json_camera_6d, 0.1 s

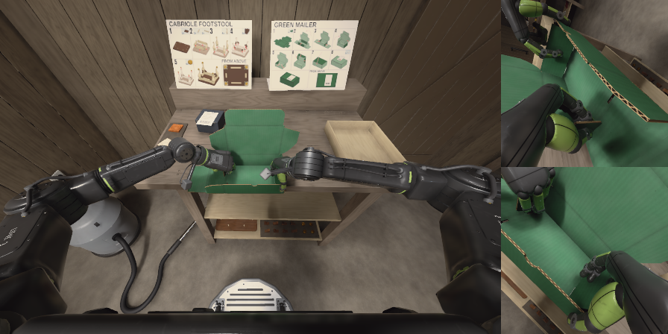R 102 50 617, 0 65 76, -23 -74 64, 59, tips 15 9 124, 23 83 126, 6 82 125, -10 41 66, -22 39 59. L -99 14 687, 2 23 97, -100 -6 4, 0, tips 11 -38 123, 23 -48 124, 6 -50 123, -10 -43 56, -22 -42 51. Base. Head 0 49. Camera 1408, 0 -66 -75
{"right": {"position": [0.102, 0.050, 0.617], "rotation": [-0.973, 0.174, -0.153, -0.231, -0.736, 0.636], "gripper": 0.059, "thumb": [0.015, 0.009, 0.124], "index": [0.023, 0.083, 0.126], "middle": [0.006, 0.082, 0.125], "ring": [-0.010, 0.041, 0.066], "little": [-0.022, 0.039, 0.059]}, "left": {"position": [-0.099, 0.014, 0.687], "rotation": [-0.064, 0.971, -0.229, -0.998, -0.057, 0.037], "gripper": 0.000, "thumb": [0.011, -0.038, 0.123], "index": [0.023, -0.048, 0.124], "middle": [0.006, -0.050, 0.123], "ring": [-0.010, -0.043, 0.056], "little": [-0.022, -0.042, 0.051]}, "base": [0.000, 0.000, 0.000], "head": [-0.002, 0.851]}

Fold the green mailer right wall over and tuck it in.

{"right": {"position": [0.104, 0.048, 0.620], "rotation": [-0.977, 0.161, -0.141, -0.214, -0.739, 0.639], "gripper": 0.057, "thumb": [0.015, 0.010, 0.124], "index": [0.023, 0.082, 0.126], "middle": [0.006, 0.083, 0.125], "ring": [-0.010, 0.041, 0.066], "little": [-0.021, 0.039, 0.059]}, "left": {"position": [-0.101, 0.022, 0.695], "rotation": [-0.069, 0.967, -0.246, -0.997, -0.063, 0.033], "gripper": 0.000, "thumb": [0.023, -0.079, 0.099], "index": [0.018, -0.031, 0.114], "middle": [0.004, -0.030, 0.111], "ring": [-0.010, -0.043, 0.055], "little": [-0.021, -0.042, 0.051]}, "base": [0.000, 0.000, 0.000], "head": [0.000, 0.848]}
